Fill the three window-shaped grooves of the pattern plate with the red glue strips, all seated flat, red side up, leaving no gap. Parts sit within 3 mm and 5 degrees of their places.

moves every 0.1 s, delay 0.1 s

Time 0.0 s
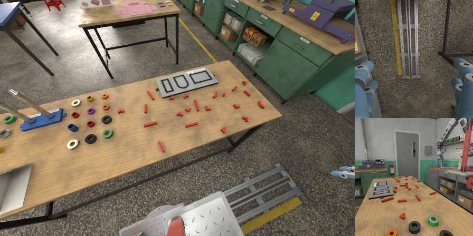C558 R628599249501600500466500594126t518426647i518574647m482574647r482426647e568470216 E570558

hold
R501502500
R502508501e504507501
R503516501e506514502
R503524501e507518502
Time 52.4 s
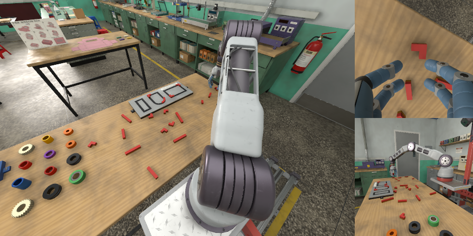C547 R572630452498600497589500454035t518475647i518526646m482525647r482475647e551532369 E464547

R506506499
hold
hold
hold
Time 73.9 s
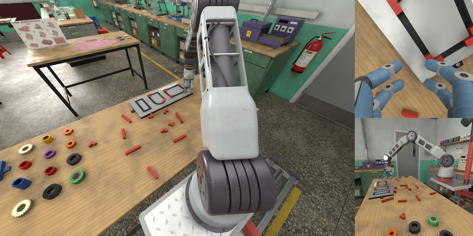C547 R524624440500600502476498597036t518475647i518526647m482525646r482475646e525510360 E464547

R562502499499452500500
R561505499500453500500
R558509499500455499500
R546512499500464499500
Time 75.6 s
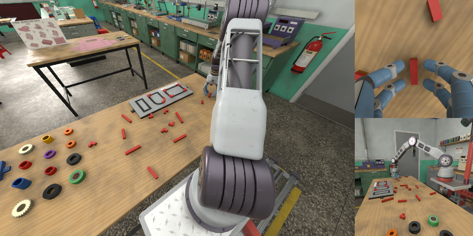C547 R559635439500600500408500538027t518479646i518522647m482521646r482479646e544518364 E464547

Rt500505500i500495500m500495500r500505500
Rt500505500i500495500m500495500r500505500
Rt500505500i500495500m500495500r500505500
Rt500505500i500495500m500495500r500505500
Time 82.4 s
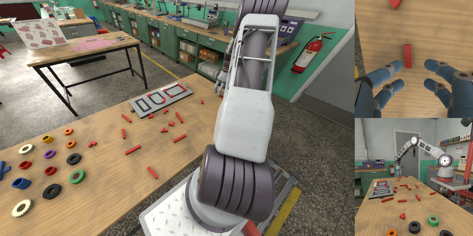C547 R578629435499600501425500434035t518475647i518525647m482525646r482475646e555515359 E464547

R506506498
hold
hold
hold
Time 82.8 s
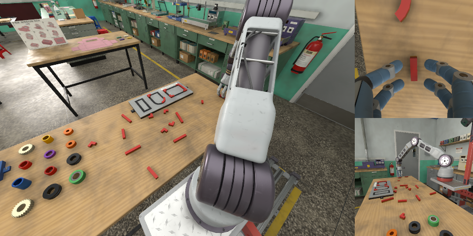C547 R581631434500600500425500434035t518475647i518525647m482525646r482475646e556516359 E464547

R498506502t500504500i500496500m500497500r500503500
R497511503t500505500i500495500m500495500r500504500
R498512502t500505500i500495500r500504500
R500508501t500505500i500495500m500495500r500504500
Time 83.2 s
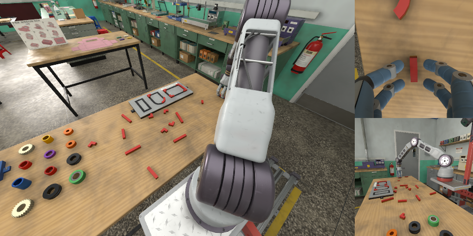C547 R580634435500600500425500434027t518479647i518522647m482522646r482477646e556518361 E464547

Rt500505500i500495500m500495500r500504500
R500501500t500505500i500495500m500495500r500504500
Rt500505500i500494500m500495500r500504500
Rt500505500i500494500m500495500r500504500
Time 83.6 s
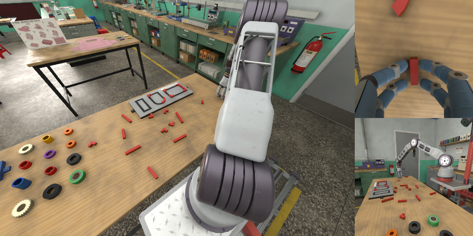C547 R580636435500600500425500434016t518485647i518516647m482516646r482482646e556519361 E464547

Rt500505500i500494500m500495500r500504500
Rt500500499i500499499m500495500r500504500
Rt500500499m500495500r500504500
Rt500503499i500496499m500498499r500501500
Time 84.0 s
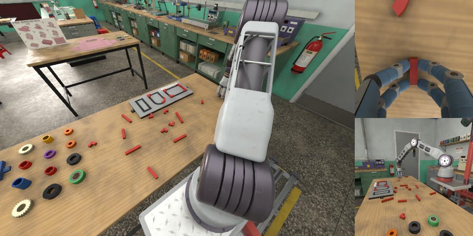C547 R580636435500600500425500434011t518486647i518514647m482512647r482485647e556519361 E464547

Rt500508498i500490497m500493497r500507497
Rt500512496i500484494m500487493r500513494
Rt500513495i500481492m500483492r500516493
hold
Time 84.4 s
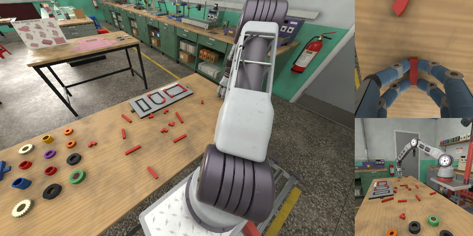C547 R580636435500600500425500434008t518488647i518512647m482511646r482487646e556519361 E464547

R500499500
R500494500
R500487500
R499479500
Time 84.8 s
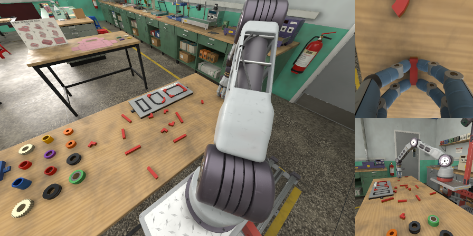C547 R580634435500600500425500434008t518488647i518512647m482511646r482487646e555517360 E464547

R496475500
R485480501
R471489502
R454495502499500500500
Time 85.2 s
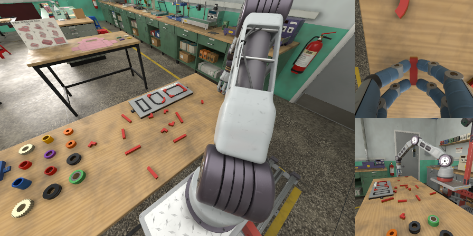C547 R576625435500600501425500434008t518488647i518512647m482511646r482487646e551512358 E464547

R442498502499501500500
R435500503
R434500503500501500500
R434500503
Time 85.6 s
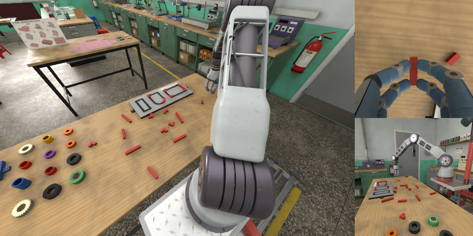C547 R551625436500600500424500434008t518488647i518512647m482511646r482487646e537509359 E464547

R434500503
R434500503500501500500
R433500503
R434500503500501501500
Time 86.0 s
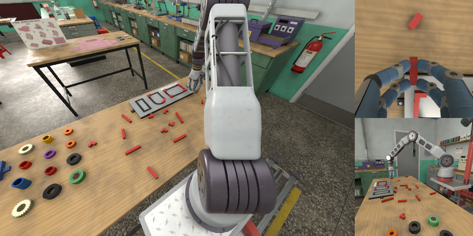C547 R522625438501600500424500435008t518488647i518512647m482511646r482487646e522509360 E464547

R434501503500501501500
R435502503
R438504503500501500500
R452506503
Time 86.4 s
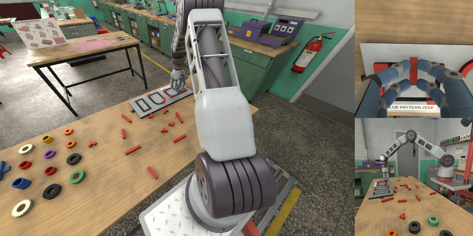C547 R493625439500600500423500436008t518488647i518512647m482511646r482487646e507514361 E464547

R467507502
R483505501
R494503500
R500501500
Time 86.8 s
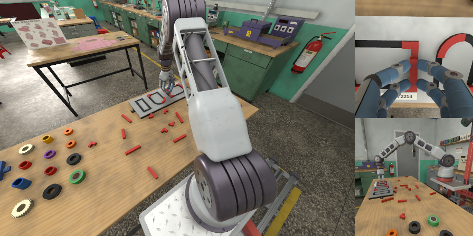C547 R481628440500600500422500437008t518488647i518512647m482511646r482487646e502517361 E464547

hold
R500500500
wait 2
R499500502
R498501503
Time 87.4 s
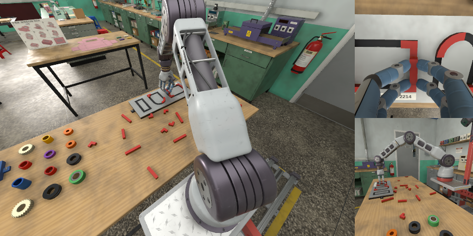C547 R481628440500600500422500437008t518488647i518512647m482511646r482487646e502517362 E464547

R499503502
R500505500
R500507500
R500508499
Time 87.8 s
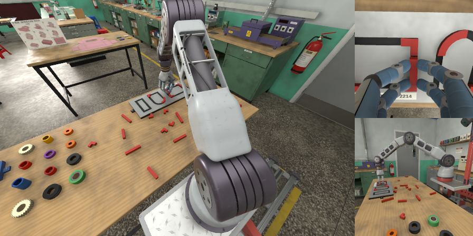C547 R480629440500600500422500437008t518488647i518512647m482511646r482487646e502519362 E464547

R500507500
R500505500
R500503500
R500502500
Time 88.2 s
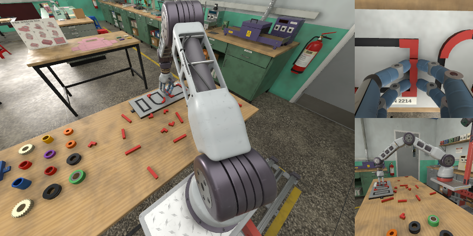C547 R480632440500600500422500437008t518488647i518512647m482511646r482487646e501520363 E464547

hold
Rm500485493
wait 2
R500501500t500506497i500491496m500492497r500508497
Rt500501500i500499500m500500501r500501500
R500501500t500499500i500501500m500501500r500499500
R500502500
